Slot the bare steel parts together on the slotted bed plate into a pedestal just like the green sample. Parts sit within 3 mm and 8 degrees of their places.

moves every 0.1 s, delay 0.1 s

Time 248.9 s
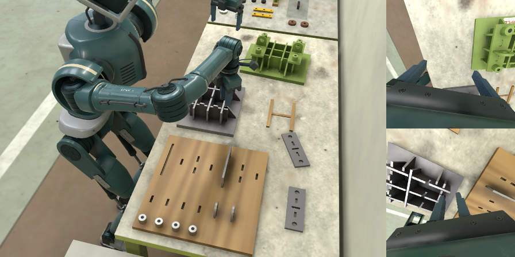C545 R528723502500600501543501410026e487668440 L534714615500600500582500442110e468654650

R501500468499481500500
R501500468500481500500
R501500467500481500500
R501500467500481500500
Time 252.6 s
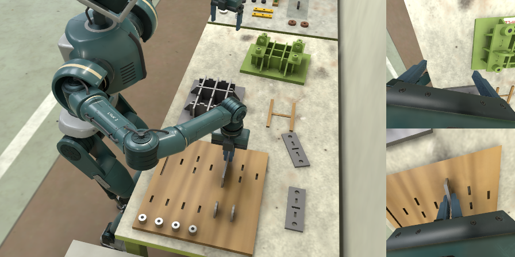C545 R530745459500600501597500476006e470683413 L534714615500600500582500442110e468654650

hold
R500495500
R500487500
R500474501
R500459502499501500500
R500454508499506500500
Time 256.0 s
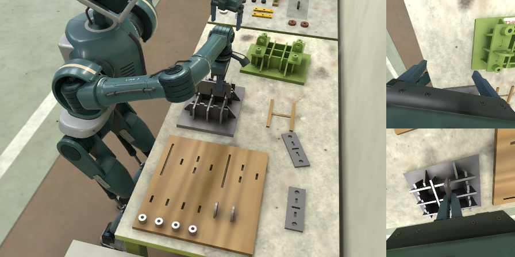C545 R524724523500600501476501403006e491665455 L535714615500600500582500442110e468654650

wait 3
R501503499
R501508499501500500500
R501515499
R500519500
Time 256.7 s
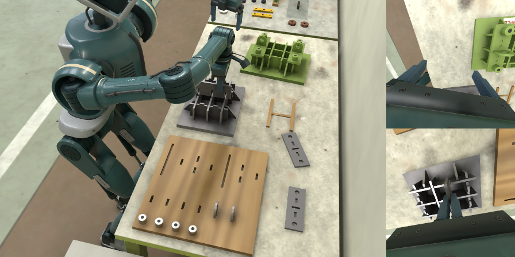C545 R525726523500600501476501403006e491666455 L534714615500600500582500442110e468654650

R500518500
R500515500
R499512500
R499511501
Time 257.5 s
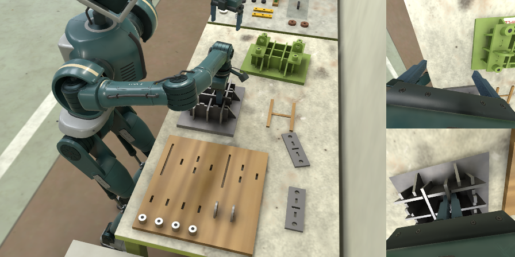C545 R525740523500600502476502403006e493672455 L534714615500600500582500442110e468654650

R500504500
hold
hold
R500499500
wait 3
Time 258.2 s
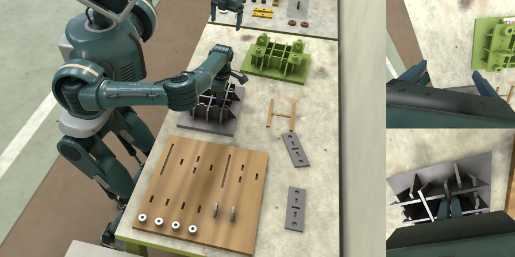C545 R525742523500600502476502403006e493673455 L534714615500600500582500442110e468654650

R500500500500500500510
hold
hold
hold
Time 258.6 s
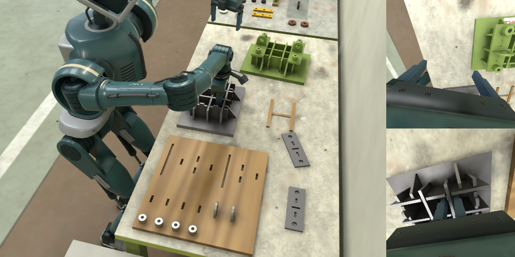C545 R525742523501600502476502403016e493673455 L534714615500600500582500442110e468654650

R500495500500500500506
R500483500
R501469496500499500540
R503460487500495500540
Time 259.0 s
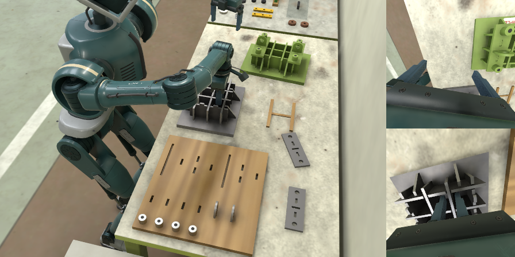C545 R525737523501600502477502403026e493671455 L534714615500600500582500442110e468654650

R506462476500490500540
R509474466500485500536
R511488459499483501500
R512496456499482501500
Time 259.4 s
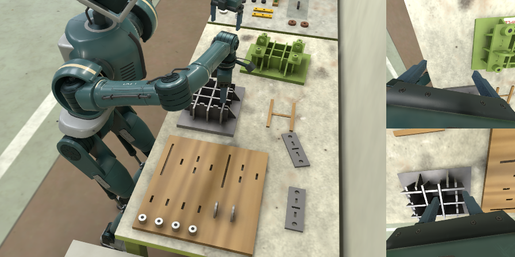C545 R528724511501600502494502400062e489665447 L534714615500600500582500442110e468654650

R512500456500482500500
R512502457500482500500
R512502457499481500500
R512501456499481500500
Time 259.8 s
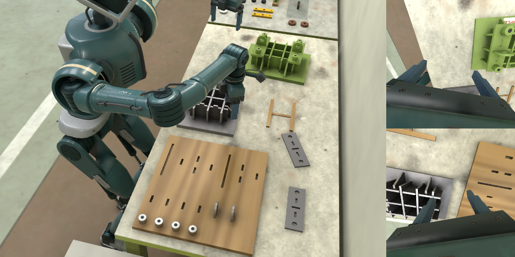C545 R533724495500600502517502401076e485668436 L534714615500600500582500442110e468654650

R511501456500482500500
R512501456500482500500
R512501457499481500500
R512500457499481500500
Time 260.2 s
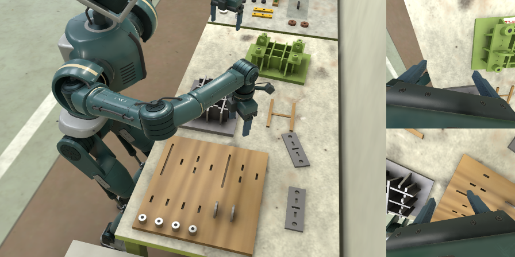C545 R539724473500600501547501412076e480671427 L534714615500600500582500442110e468654650

R512500457500482499500
R512501456500482499500
R511501456500481500500
R511500457499481500500
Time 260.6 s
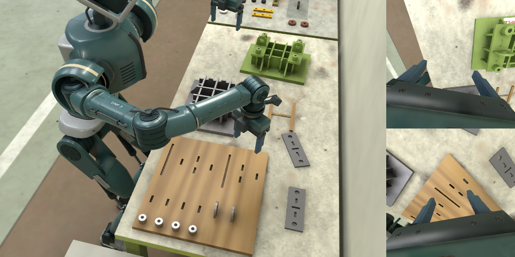C545 R544724454500600501569501428076e476673421 L534714615500600500582500442110e468654650

R512500457499482500500
R512501457500482500500
R512502457500481500500
R512504456499481500500
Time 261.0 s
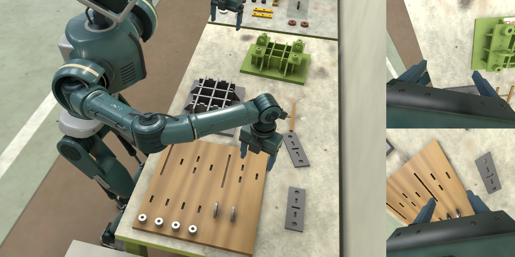C545 R549725436500600501586501450076e475675420 L534714615500600500582500442110e468654650

R511509459499483500500
R510519465499485500500
R508526474500488499500
R504526486500493499500
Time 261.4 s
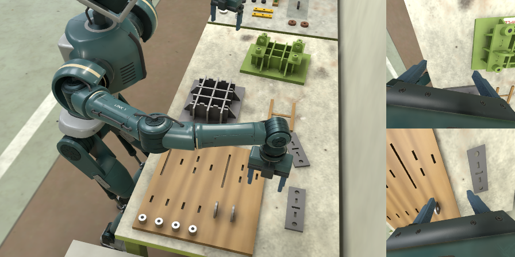C545 R554731419499600501596501472076e478678423 L534714615500600500582500442110e468654650

R502519494
R501511498499499500500
R501504500
hold
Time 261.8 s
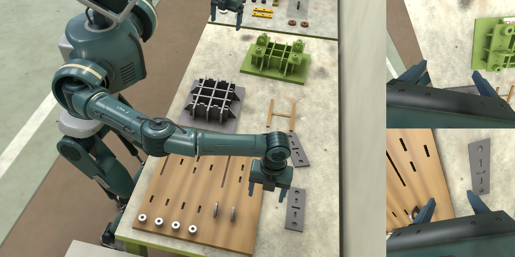C545 R554738416500600501597500476076e480683424 L534714615500600500582500442110e468654650

hold
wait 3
B503501500
B513504500
B528508500
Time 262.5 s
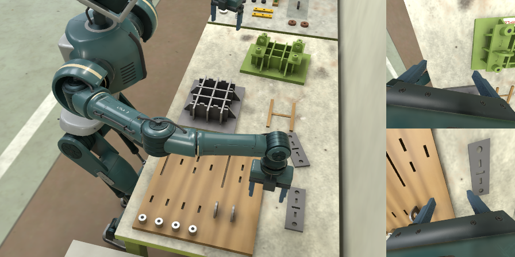C545 R555737416500600500597500476076e480683424 L535714615500600500582500442110e469654650

B540511500
B544513500
R500501500 B539511501
B526507501
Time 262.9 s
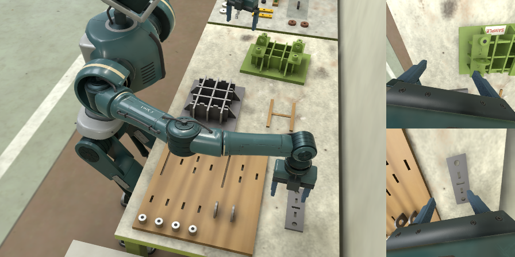C545 R573738417500600501597500476076e495683424 L553715616500600500582500442110e484654650

hold
hold
hold
hold
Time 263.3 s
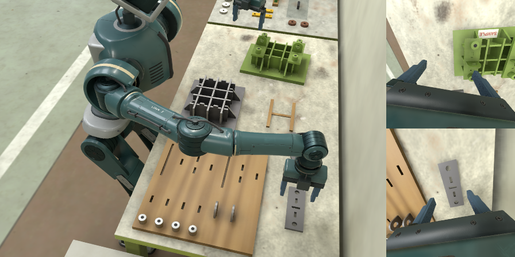C545 R578738417500600500597500476076e503683424 L557714616500600500582500443110e491654650

hold
hold
hold
hold
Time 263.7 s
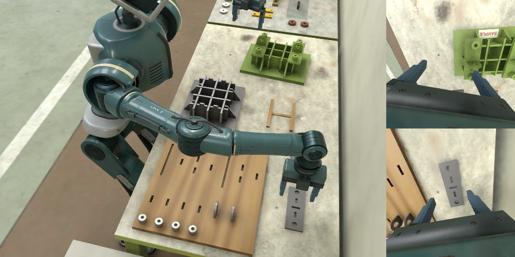C545 R577738417500600500597500476076e502683424 L557714616500600500582500443110e490654650

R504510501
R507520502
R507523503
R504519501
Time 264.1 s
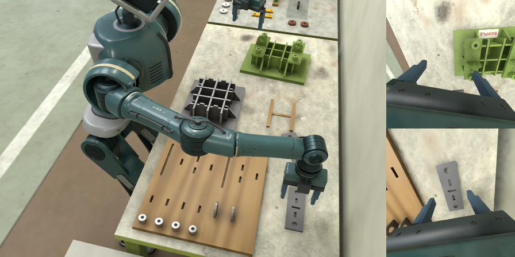C545 R579743418500600501597500476076e504685427 L557714616500600500582500443110e491654650

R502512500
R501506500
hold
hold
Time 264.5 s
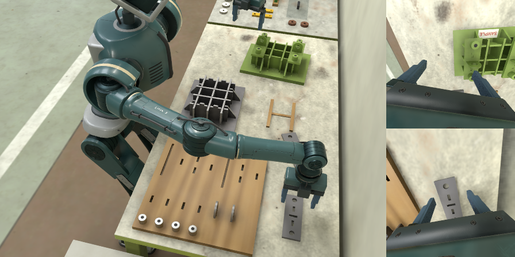C545 R580748418500600501597500476076e506688429 L557714616500600500582500443110e491654650

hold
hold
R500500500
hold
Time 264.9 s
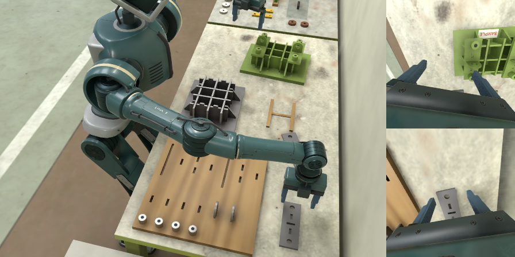C545 R580748418500600500597500476076e506688429 L557714616500600500582500443110e491654650

hold
R497490494
R494482487
R489487477
R487500472
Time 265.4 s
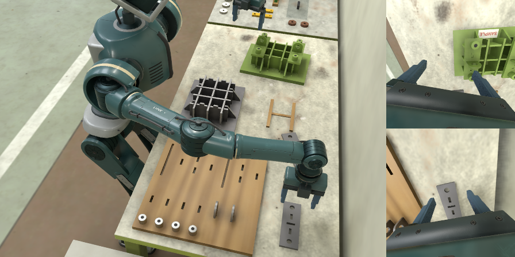C545 R578743414500600500597500476076e504686427 L557714616500600500582500443110e491654650

R490510477
R495514488
R498511496
hold
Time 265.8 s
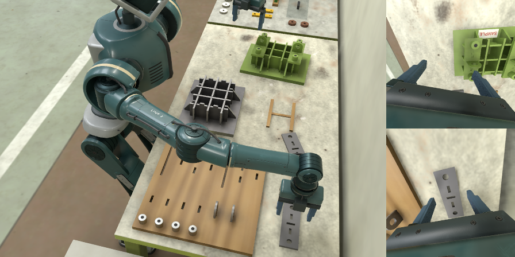C545 R575747406500600501597500476076e501687423 L557714616500600500582500443110e491654650

R500502499
hold
hold
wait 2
R499506497
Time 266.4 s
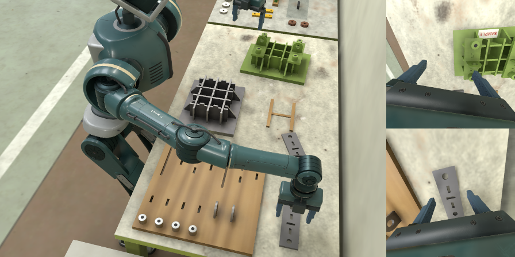C545 R574748406500600500597500476076e501688423 L557714616500600500582500443110e491654650

R497512495
R498515495501500500500
R499512498
R500507500
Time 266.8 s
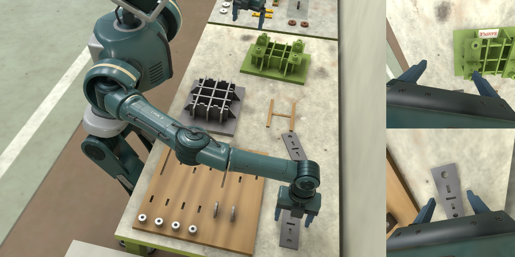C545 R574752404500600501597500476076e501690423 L557714616500600500582500443110e491654650

hold
hold
R500500500500500500460
R500500500500500500460
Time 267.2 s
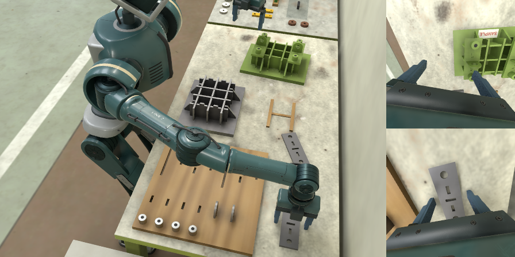C545 R574754404500600501597500476076e501691423 L557714616500600500582500443110e491654650

R500500500500500500460
R500500500500500500460
R500500500500500500460
R500500500500500500490
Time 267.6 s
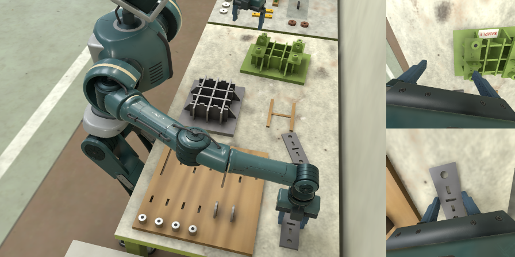C545 R574754404500600501597500476052e501691423 L557714616500600500582500443110e491654650

R500500500500500500490
R500500500500500500490
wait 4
R500492500
R500482500
R500466500
R499454502
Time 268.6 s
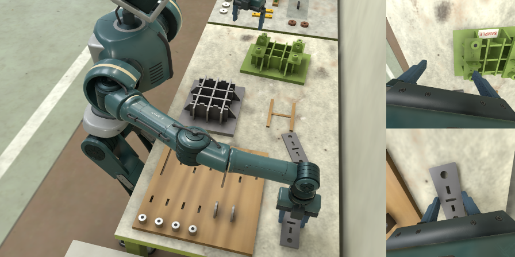C545 R574751404500600501597501476052e501690423 L557714616500600500582500443110e491654650

R495450509500503499500
R491453517500507500500
R485463528500512500500
R480473538500516500500
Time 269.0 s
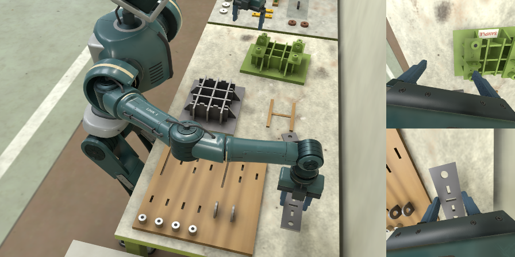C545 R572732408500600501596500471052e497680419 L557714616500600500582500443110e491654650

R477484543500518500500
R477490544501518500500
R477495544501518501500
R477498544501518501500e490495494
